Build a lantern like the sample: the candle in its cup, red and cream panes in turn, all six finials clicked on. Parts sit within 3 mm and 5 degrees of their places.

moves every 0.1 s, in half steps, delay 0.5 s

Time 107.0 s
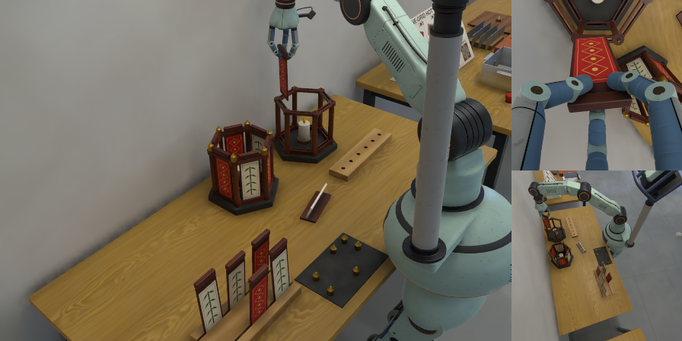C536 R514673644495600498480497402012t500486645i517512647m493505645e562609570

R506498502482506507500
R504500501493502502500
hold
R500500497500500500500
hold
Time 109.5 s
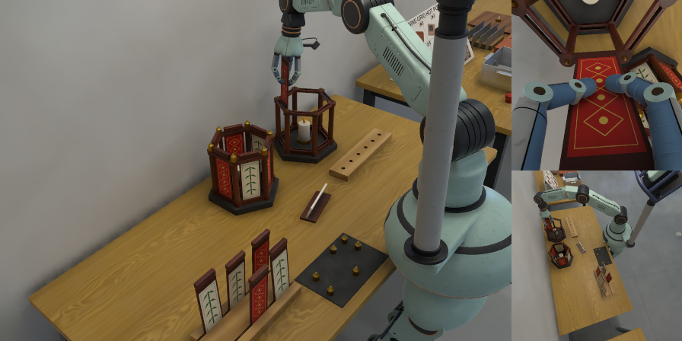C536 R516696644488599491476489404009t500491643i514511646m492507646e562617577

R499510502t500502499i496501500
R500508500t500506499i494502500
R500508500t500506499i495501500
R500506500i496501499
R500504500t500503499i494501499
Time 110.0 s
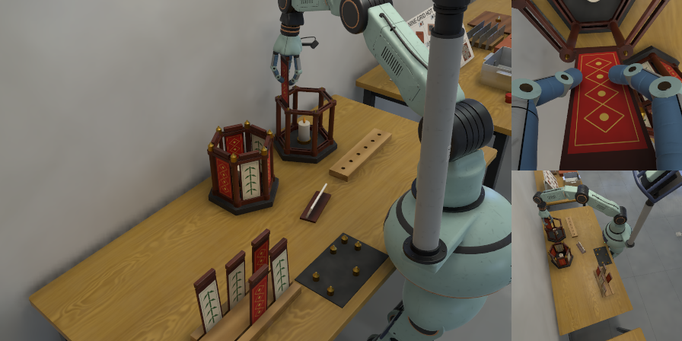C536 R515696645488599492476489404024t500473648i525508647m494504645e563616576

R500502500t500503499i492501499
Rt500504498i491501498
R500502500t500504498i491501498
hold
Rt500501500i494500498
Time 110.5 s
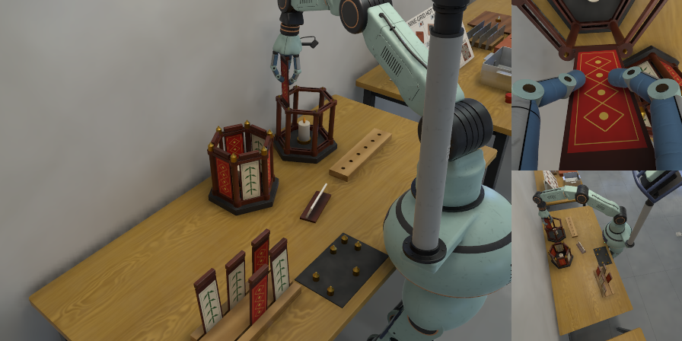C536 R514695646488599491476489404018t500478647i520510647m495503644e563616576

R500498500
R500488500
R500472500
R502450497
R508442486500502500500
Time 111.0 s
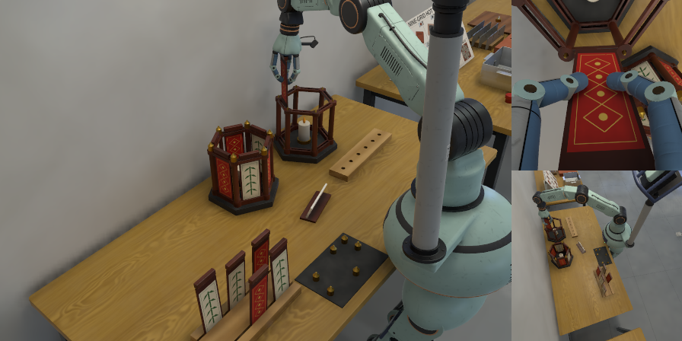C536 R514695646489599491476488404015t500481645i516511647m493503645e563617576

R524454458500510500500
R540474430500516500500
R552494409500518500500
R556514405499518502500
R556532407497520500500
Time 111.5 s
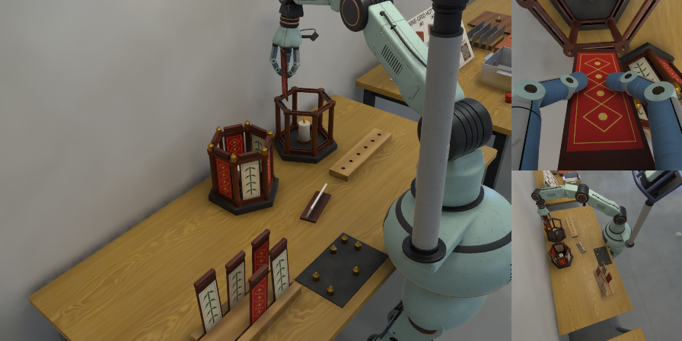C536 R515687645489599491475488404015t500481646i516511647m493503645e563615575

R554546411498520499500
R549558417498518499500
R546568422498516499500
R540580433500514500500
R535588443500510500500
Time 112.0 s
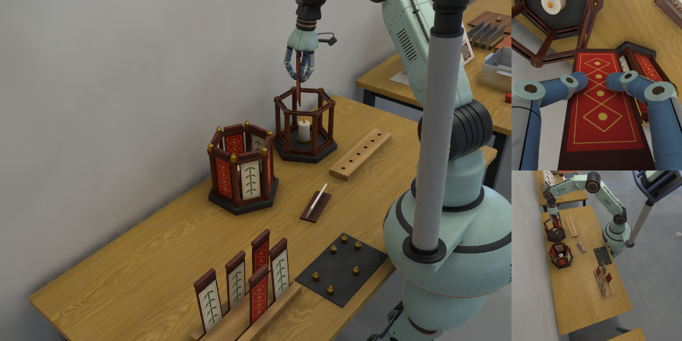C536 R526685625486599493461488409015t500481646i516511647m493503645e572592559

R528598456498508499500
R520604470498506499500
R510608483500504500500
R506602492
R504586495
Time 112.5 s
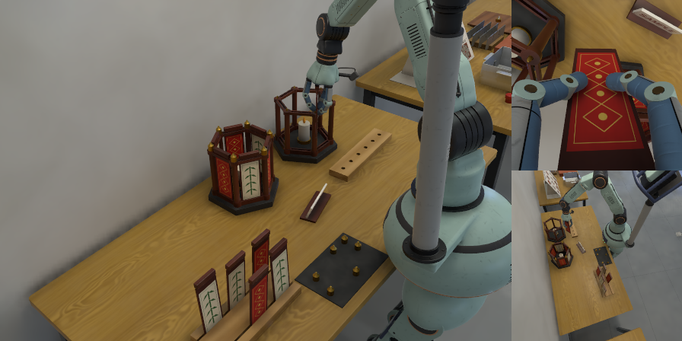C536 R538703604485599496448488416015t500481646i516511647m493503645e577582549

R501566498
R500548500501500498500
R500532500
R500514500
hold
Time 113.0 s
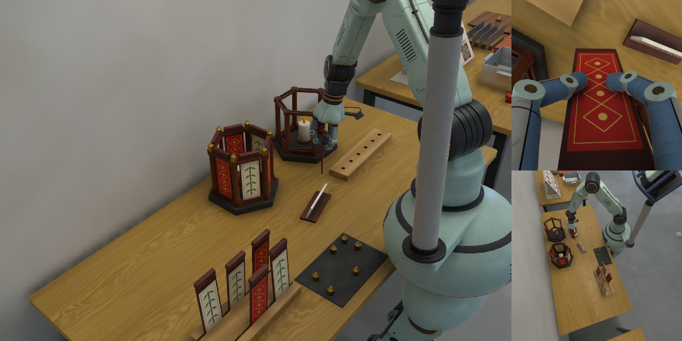C536 R542731598484599495444487418015t500481646i516511646m493503645e572592560

hold
hold
hold
hold
R498500499
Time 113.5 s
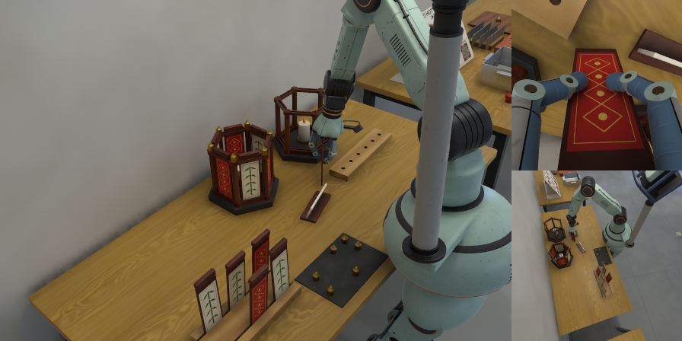C536 R542741598485599496444488418015t500481646i516511646m493503645e568600566

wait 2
R503506500500500503500
R504510498
R503510500
R500508500
R500504500
hold
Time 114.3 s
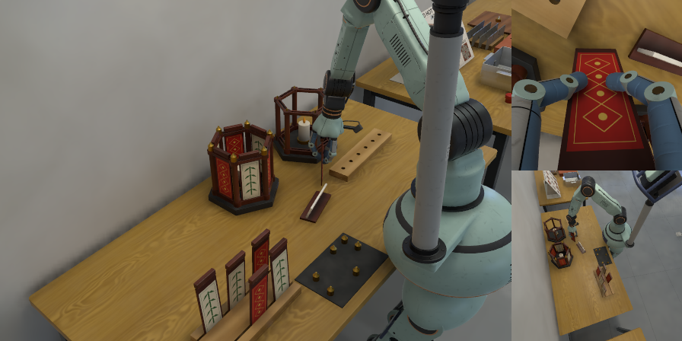C536 R542741598485599496444488418015t500481646i516511646m493503645e568600566

hold
hold
Rt500490499i506503499m494503500
Rt500493498
Rt500493497i506503499m494503500
Rt500491500i508504500m495504499
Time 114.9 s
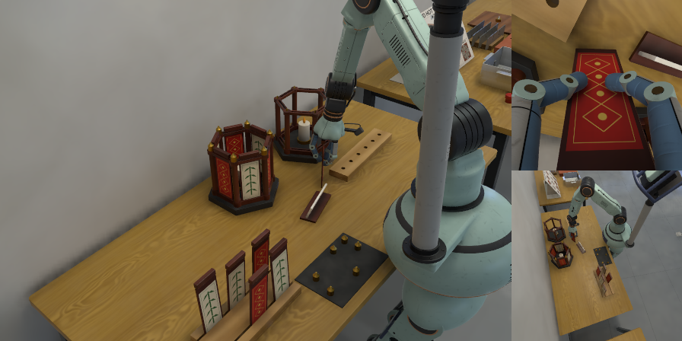C536 R542742598484599496444488418014t500481646i515510646m493503645e568601568

Rt500493502i510505501m493505501
Rm495504502
Ri504502501
Rt500500501
hold
hold
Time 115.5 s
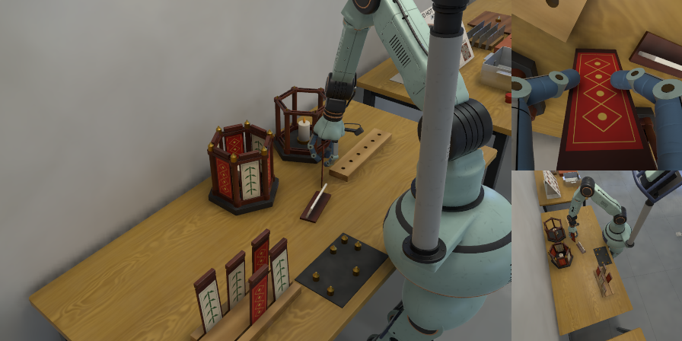C536 R542742598484599496444488418030t500471644i522514645m487506645e568601567

hold
R500498500
R500494500
R500490500
R500486500501502498500
R501474498502502494500
R500462497503504492500
R500456497504504491500
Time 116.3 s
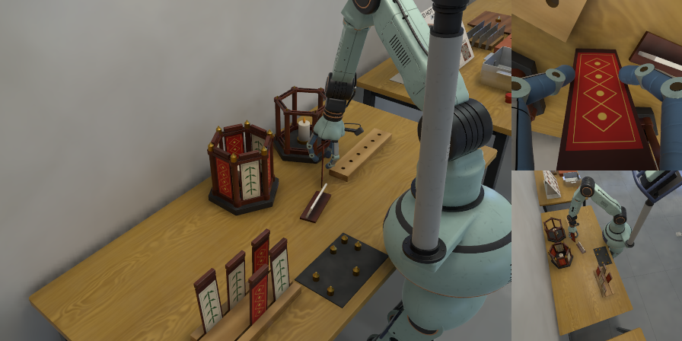C536 R542742598484599496444488418043t500466647i529517646m482510646e568601567

R500456497503504490500
R501460496503504490500
R501466498502504491500
R501480498501502496500
R500494500
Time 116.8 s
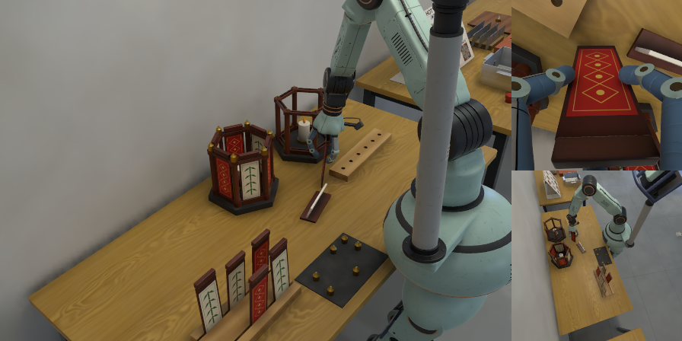C536 R542736597487599498443491419043t500466647i529517646m482510646e568596563

hold
hold
R500494500
R500488500
R500488500
